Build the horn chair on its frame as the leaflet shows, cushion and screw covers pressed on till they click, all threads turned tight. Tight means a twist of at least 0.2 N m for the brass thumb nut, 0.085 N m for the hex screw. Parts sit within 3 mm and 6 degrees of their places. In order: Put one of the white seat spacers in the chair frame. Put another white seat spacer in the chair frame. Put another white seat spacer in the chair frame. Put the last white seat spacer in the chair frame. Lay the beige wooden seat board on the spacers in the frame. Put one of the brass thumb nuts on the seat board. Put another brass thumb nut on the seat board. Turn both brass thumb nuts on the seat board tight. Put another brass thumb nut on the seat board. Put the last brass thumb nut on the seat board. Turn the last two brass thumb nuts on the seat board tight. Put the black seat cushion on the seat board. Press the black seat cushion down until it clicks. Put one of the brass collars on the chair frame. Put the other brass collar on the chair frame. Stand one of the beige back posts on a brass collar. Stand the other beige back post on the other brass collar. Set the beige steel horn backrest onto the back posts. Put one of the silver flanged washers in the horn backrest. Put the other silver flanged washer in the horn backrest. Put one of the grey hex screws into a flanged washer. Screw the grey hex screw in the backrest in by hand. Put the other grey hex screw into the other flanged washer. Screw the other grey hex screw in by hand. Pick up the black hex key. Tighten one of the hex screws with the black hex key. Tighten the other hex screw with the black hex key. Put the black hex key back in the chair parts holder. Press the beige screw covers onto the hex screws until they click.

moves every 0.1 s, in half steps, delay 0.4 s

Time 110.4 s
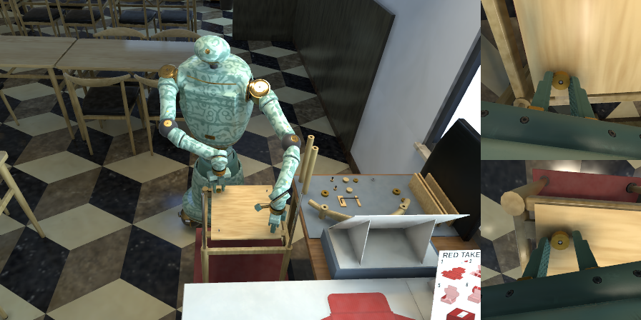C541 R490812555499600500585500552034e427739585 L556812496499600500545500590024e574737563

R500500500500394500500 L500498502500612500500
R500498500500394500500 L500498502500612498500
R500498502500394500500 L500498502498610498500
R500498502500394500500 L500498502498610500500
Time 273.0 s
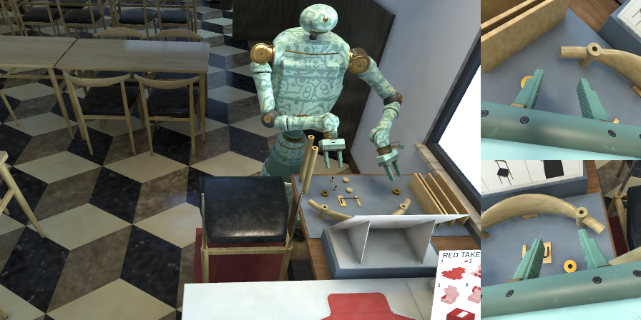C541 R625761544511567426401500486051e551733607 L711778551545569443423498437050e717720645

R499572506 L515534508
R499538504 L508518503
hold
hold
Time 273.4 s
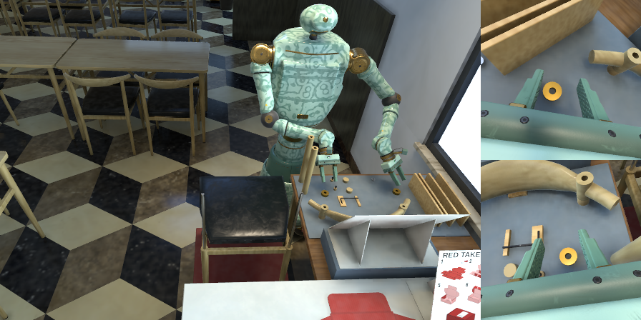C541 R626786546511567426401500486051e552735610 L720789555551567446427500432050e716722646

R498500500
R498504500 L498502500
R498522500 L496520499
R498538500 L494538499
R496542499 L494544499
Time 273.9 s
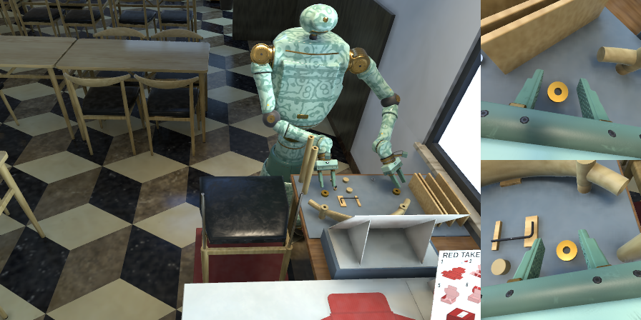C541 R626791547511567426401501486051e554735610 L721791556551567446427500432050e715722646

R498536502 L496538499
R500532502 L498530502
R500526502 L498526502
R500514502 L500514500
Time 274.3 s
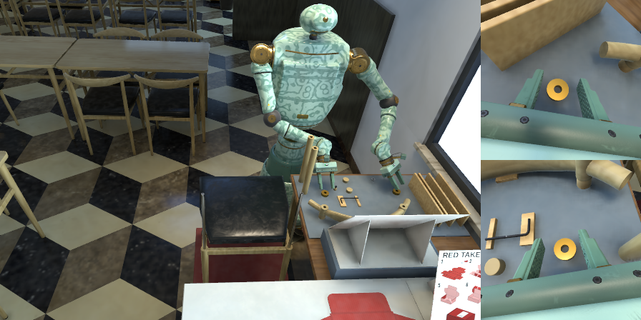C541 R625796547511567426401500486051e556735611 L721797555551567446427501432050e712726645

R500506502500498500460 L500504500500500500460
R500500500500498500460 L500500502500500500460
R498500500500500500461 L500500502500500500460
L500500500500500500490
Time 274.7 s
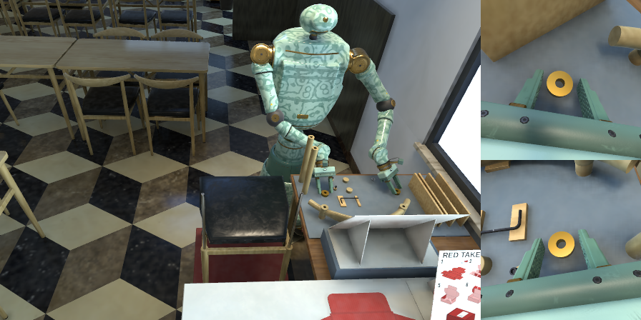C541 R625803547511567426401500486051e559734612 L720804555551567446427500432050e709728644

R500494500 L500494500500500500490
R500468500 L498474500500500500490
R500438500 L496448497
R498410498 L478430487500502500500
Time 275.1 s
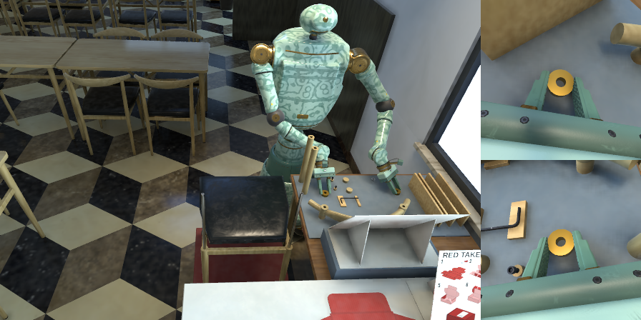C541 R625803547511567426401501486035e559734612 L720804555551567446427501432034e709728644

R497390495 L458422471500504500500
R497384493e476496486 L443424459500504500500
R495382493e488494486 L436430456500504500500
R493380491e496492487 L432432453500506500500
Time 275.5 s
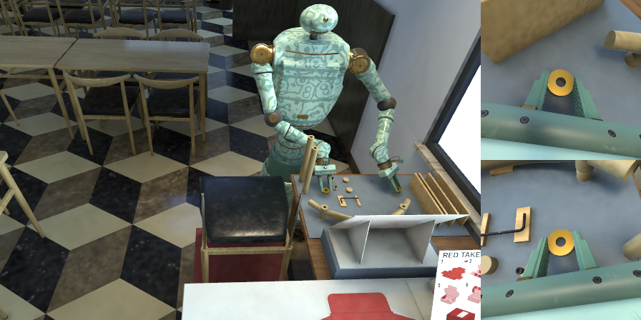C541 R625794547511567427401501485035e553735611 L720796555551567446427501432034e713725645

R490382488e506492489 L430434453498506500500
R488382484500502500500e512488486 L428436451498506500500
R487384480 L428438451500506500500
R483386475 L428440451500506500500
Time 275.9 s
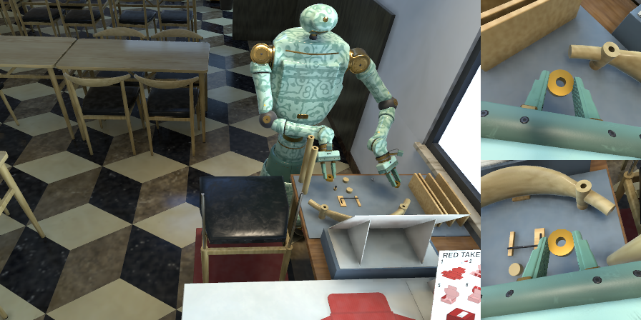C541 R624769546512567427401501485035e549734608 L707781546549567445425501434034e710727639

R482386473 L428442453500506500500
R476388470 L428440453500506500500
R473390466 L427440451500506500500
R466396456 L427442451498506500500
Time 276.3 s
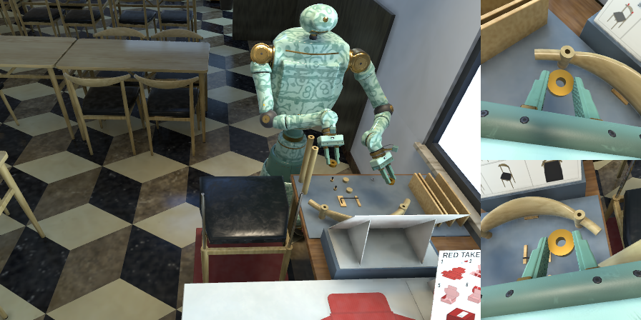C541 R621744542512567427401501485035e551731605 L691767536546567442421500438034e700732628

R459402449 L427444451498506500500
R454408443500502500500 L425442450
R449418436 L425442450500504500500
R442430427 L426442453500506500500
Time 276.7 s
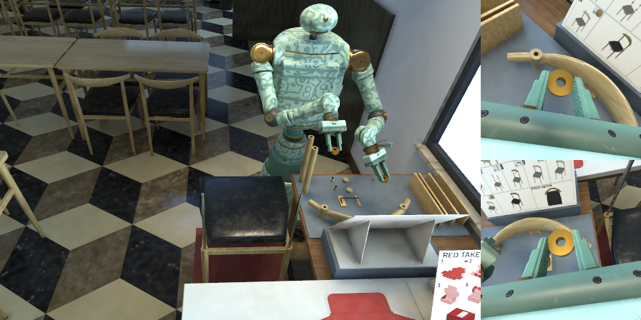C541 R616720535512567427401501485035e556725599 L675754525543567440419501442034e688733615

R435442420 L426442453498506500500
R432456417 L425444450
R428470412 L425444450500504500500
R427484410 L425442450500506502500
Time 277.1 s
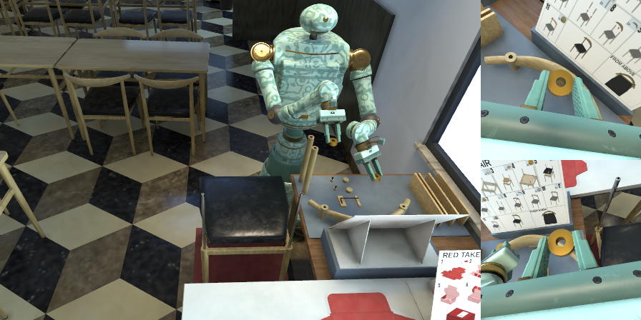C541 R606702522511568427401501485035e556714589 L659742514541567439417501444034e673730602

R427494410 L426442453
R427506410 L428444453498504500500
R428514414 L430448455
R442514431496500501500 L443458465
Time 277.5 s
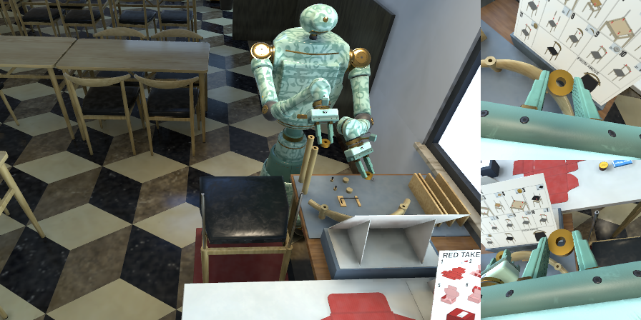C541 R591693503511568427401500486035e545703580 L643730503540567438415501447034e659720589

R457510451 L461470476500502502500
R480506475 L482484487
L494494497
R500502502
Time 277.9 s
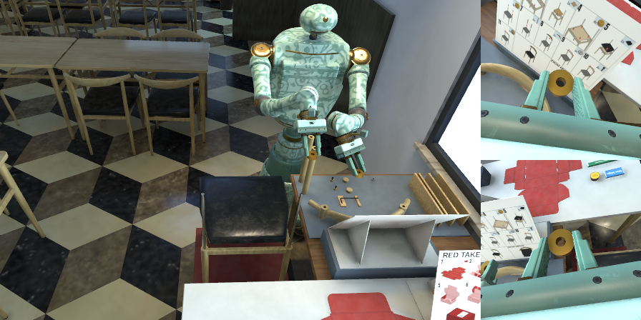C541 R576695484511568427401501486034e536695577 L628719493539567437414501449034e646706581

hold
hold
B500496501
L502498502 B501489501
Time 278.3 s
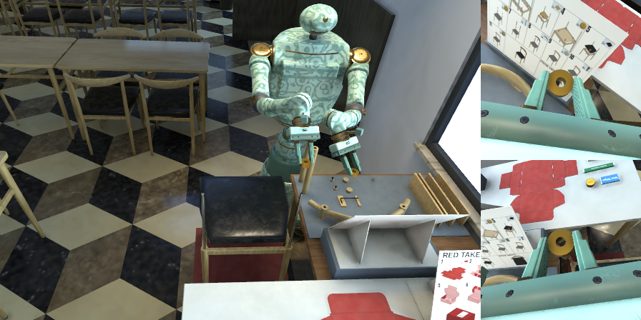C541 R572696479511567426401500485034e535693576 L624716490538567436414500449034e644703580

B502482502
B502475504
B503468505
B504461505
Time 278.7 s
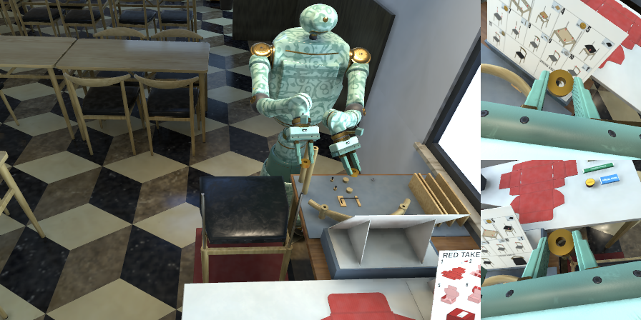C541 R571696479511567426401500485034e533693576 L623716490538567436414500449034e642703580

B504455506
B505450507
B505445508
B505442508
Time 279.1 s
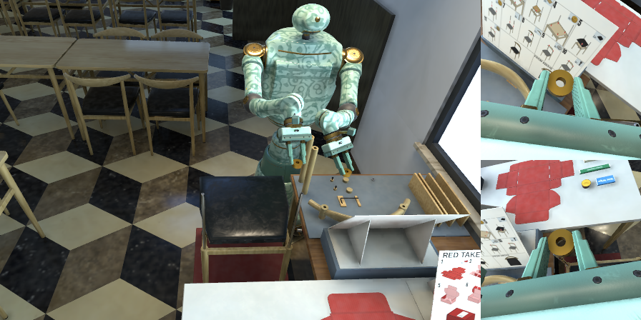C541 R561696478512567426401500484034e521693574 L613716490538567437414500448034e630703579

B506440508
B506438508
B506436509
B506436509
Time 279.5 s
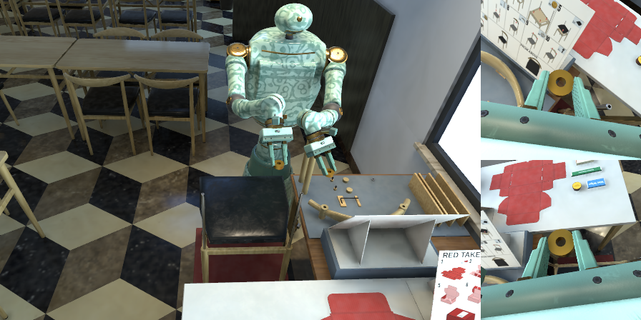C541 R542696475513567427402500482034e499693570 L594716488540567438416500446034e608703578

B506438509
B506440508
B505443508
B505447507
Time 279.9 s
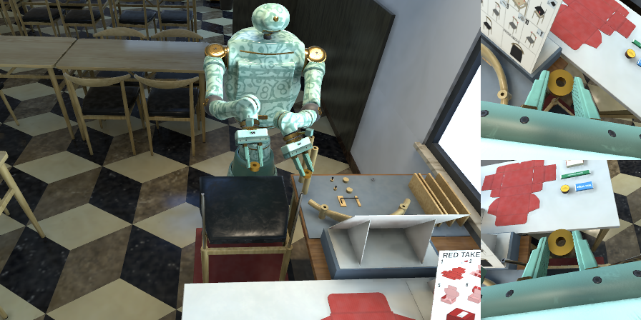C541 R520696471515567427402500480034e474693565 L571716486541567439417500444034e583703576

B505450507
B504456506
B503463505
B503469504
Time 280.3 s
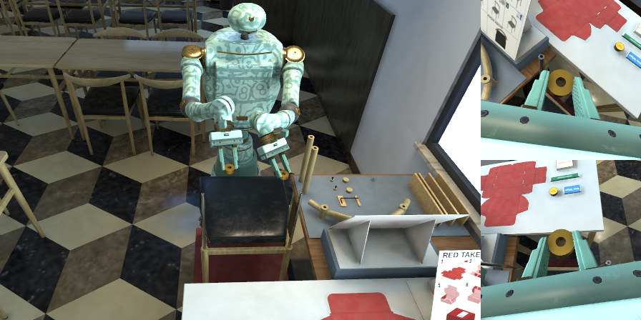C541 R499696467517567428403500477034e452693560 L550716483543567440418500442034e560703573

R504498503 B502476503
B501483502
B501491501
hold
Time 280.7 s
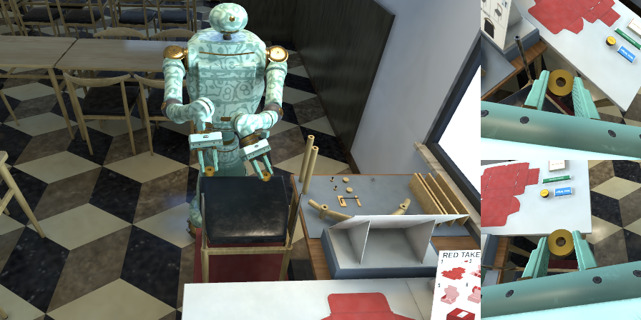C541 R484696464519567428403500475034e437693556 L535716480544567440419501441034e545703571

hold
hold
hold
hold
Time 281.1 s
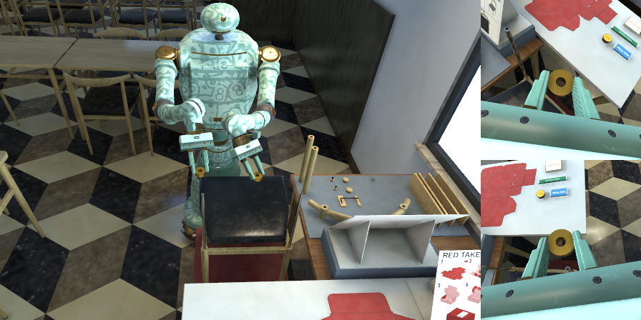C541 R478696463519567428403500475034e432693555 L529716480544567441420500440034e540703571

hold
hold
hold
hold
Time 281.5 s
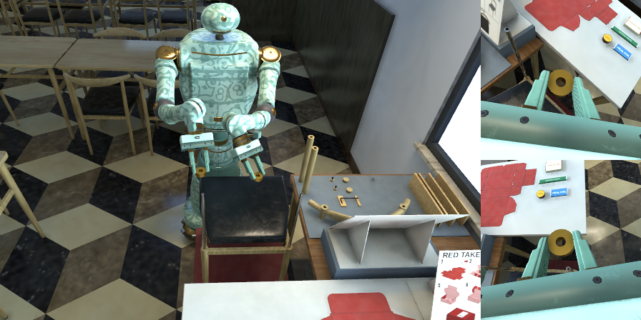C541 R479696463519567428403500475034e432693555 L530716480544567441420500440034e540703571

R500500502 L500500502
R500508502e494506497 L500508502e498512500
R500522500e489520494 L500522500e494530499
R500538498e487534490 L500538500e492548499
R500550498e485544490 L500552500e494556499
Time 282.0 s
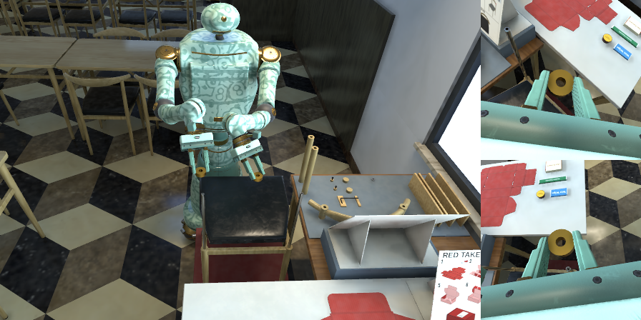C541 R479696463519567428403500475034e432693555 L530716480544567441420500440034e540703571

R500550500e485546492 L500552500e496556499
R500544502e489544490 L500542500500500500500e494552497
R500536502e492542489 L500536502e495550495
R500538502502500500500e492540489 L500540502e495552495
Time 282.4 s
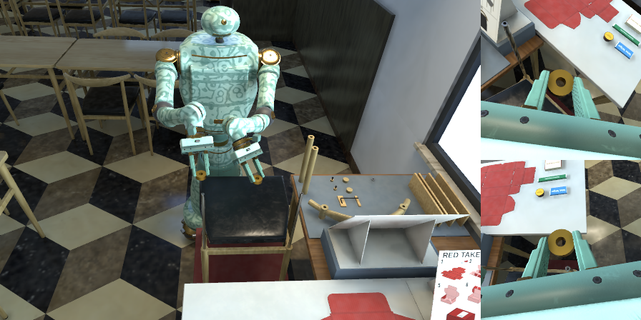C541 R479703462518567428403500475034e430700554 L530723480544567441420500440034e539713571

R500538502e490542488 L500540502e494554497
R500538502e488544488 L500540502e494554497
R500538502e486542488 L500536502e492554497
R500530502498500500500e486538486 L500530502e491552495
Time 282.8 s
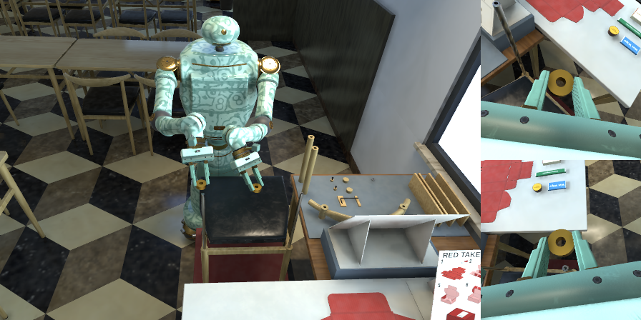C541 R479713462519567428403500475034e427710552 L530733479544568441420500440034e538724570

R500514502e488526486 L500516502e489542494
Re491506493 Le490520499
hold
R501496504 L499496504
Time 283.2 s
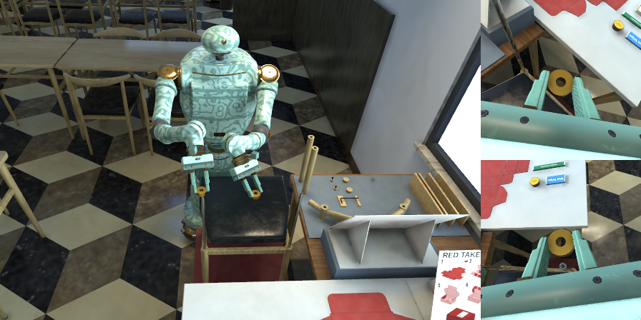C541 R479722463518567428403500475034e425719549 L530742480544568441420500441034e537736569

hold
hold
R499474510 L520482503
R494442523 L541458508
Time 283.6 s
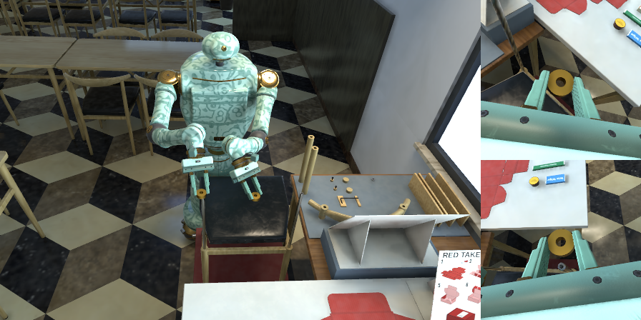C541 R479722463519567428403500475034e423719548 L530743480544567441420500440034e535738569

R493414535 L559438511
R492404543500498498500 L571428511
R488416555502496498500 L577426512
R487448563502496500500 L581428512498502500500
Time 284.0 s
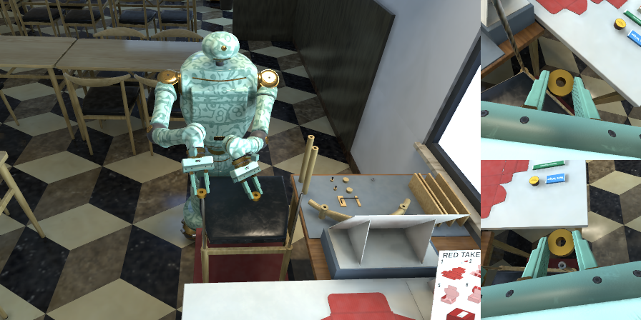C541 R479719464519567428403500475034e423718547 L533740480544567441420500441034e537738569

R488512551500496500500 L587434513
R494578529500496500500 L591448514500504498500
R496602512 L575488509
R499592506 L554524506500504500500
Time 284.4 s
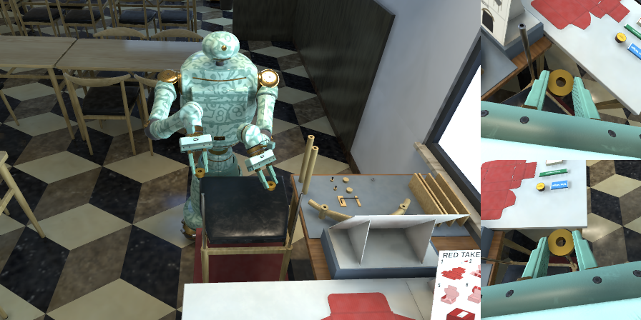C541 R477701474521566428404501473034e420712546 L548725482544568440419500441034e543734566

R501562506 L528532504
R499536504 L510526503
R498522502 L500520502
R498518502 L500516500
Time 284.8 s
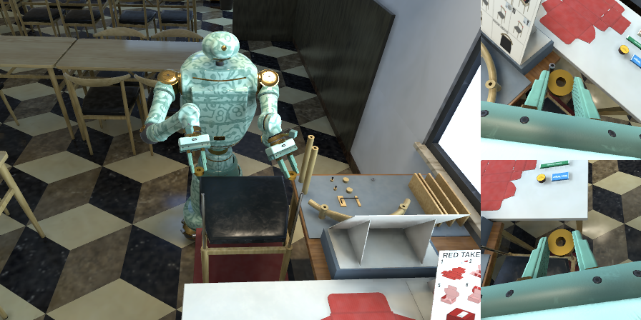C541 R475716480522566429404501471034e414725551 L565719484542567439418500443034e553735566

hold
L500502502
R500498502
hold
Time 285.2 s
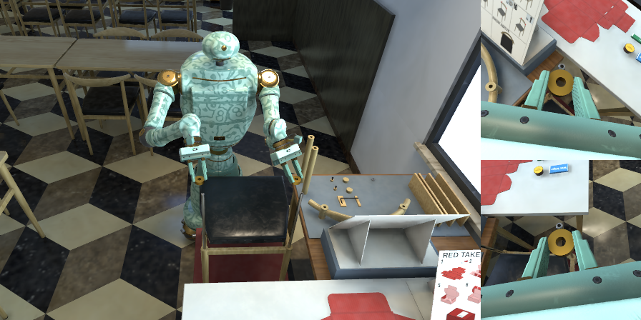C541 R475724480522567429404501471034e413729553 L568724484541567439417500444034e555738568

R500500500
R503500496 L502500498
R503500492 L505500495
R503500490 L505500491
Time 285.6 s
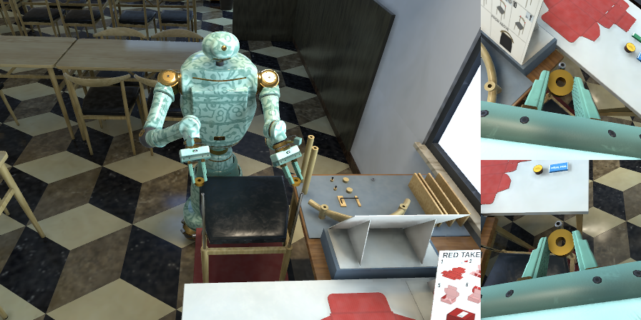C541 R475725480522567429404501471034e413729553 L568725484541567439417500444034e555738569

R505500491e512502500 L505500491
R505500493 L505500493
R503500492 L505500493
R503500490 L505502493
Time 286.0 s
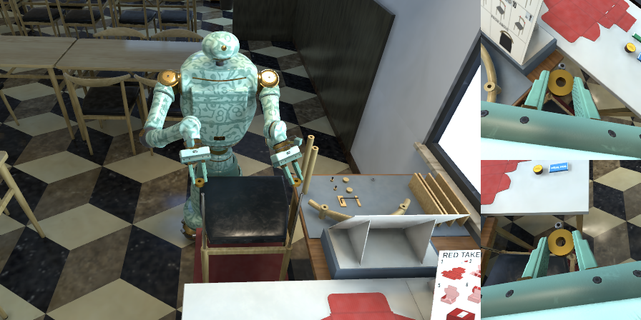C541 R476726479522567429404501471034e414728552 L568725483541567439417500444034e556737568

R503500490 L505500493
R503500492 L507500493
R503500492 L507500493
R503500490 L505502493
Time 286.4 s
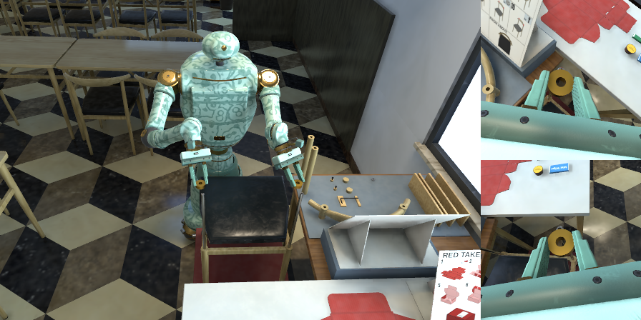C541 R477726477522567429404501471034e416728552 L570726481541567439417500444034e557736568

R505500491 L505500493
R503502490 L505500493
R503500492 L505500493
R503498492 L505500493
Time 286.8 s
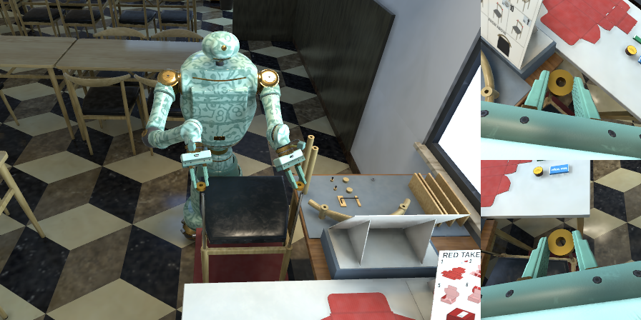C541 R478726474522567429404501471034e417727551 L571726479541567439417500444034e559735567

R503500490 L505500493
R503500490 L505502491
R503500492 L505502493
R503504496 L505504497
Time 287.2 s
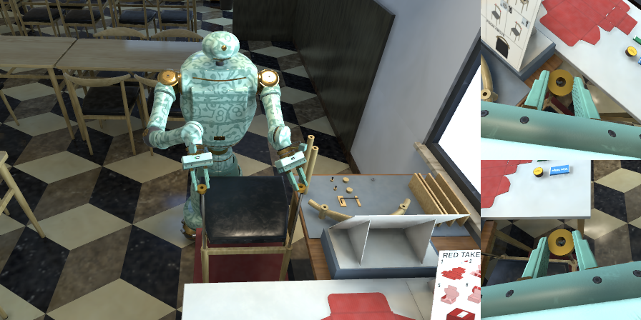C541 R479727472522567429404501471034e418727551 L572727477541567439417500444034e560734567

R500508500 L502508500
R500512502 L500510502
R500510502 L498510502
R500510502 L498510502
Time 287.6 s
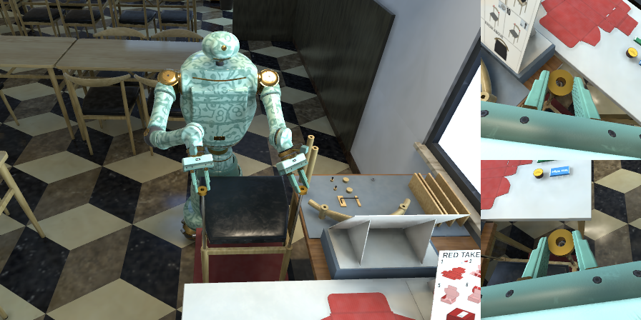C541 R479727470522567429404501471034e419726551 L573728475541567439417500444034e561733566

R500510502 L500510502
R500510502 L500510502
R500508502 L500508502
R500504502
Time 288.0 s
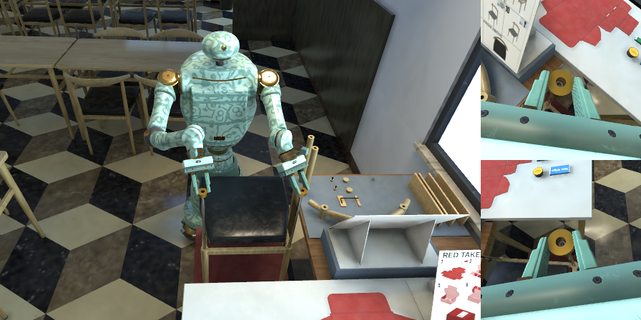C541 R479730470522567429404501471034e419727551 L573730475541567439417500444034e561734567

hold
hold
R500506502 L500506502
R500532502 L500532500
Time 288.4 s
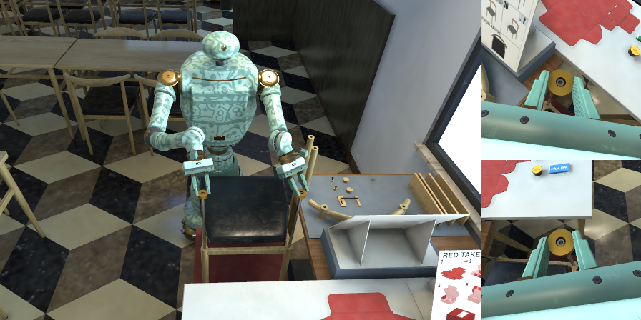C541 R479732470522567429404501471034e418728552 L573733475541567439417500444034e561735568

R500562500 L500562500
R500582500 L500584500
R500594500 L500594500
R500598502 L500598502
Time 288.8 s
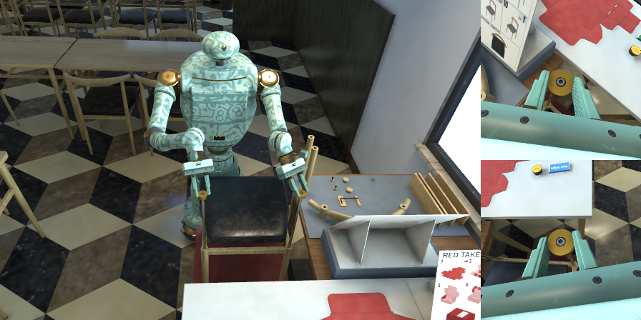C541 R479735470522567429404501471034e418730552 L573735475541567439417500444034e562736569

R500600502 L500600500
R500600502500498502500 L500600500
R500600502 L498598500
R500600502 L498600500
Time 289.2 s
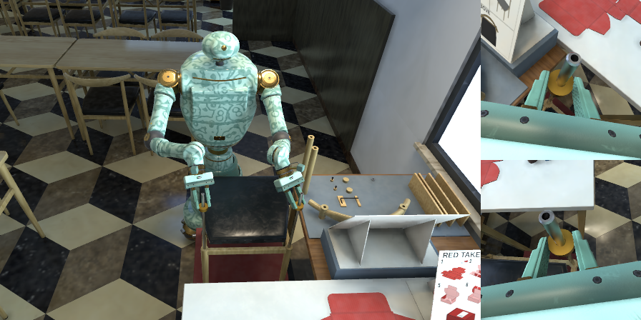C541 R479755470522567429404501471034e416738557 L573755475542567439417500444034e565744575

R500598502 L498600500
R500600502 L498598500
R500596500 L498594498
R502582500 L498582498
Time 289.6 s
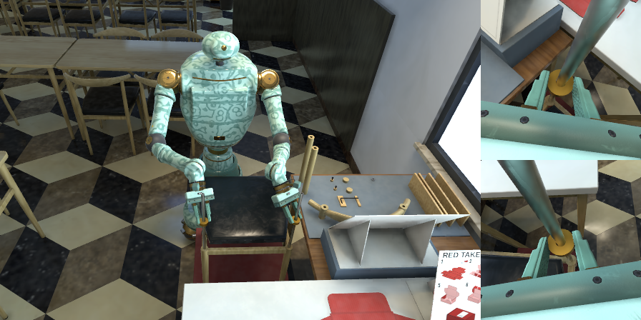C541 R479777470522567429404500471034e417744561 L573778475542567439417500444034e565748579

R500560502 L498560498
R500532502 L498530498
L498506498
hold
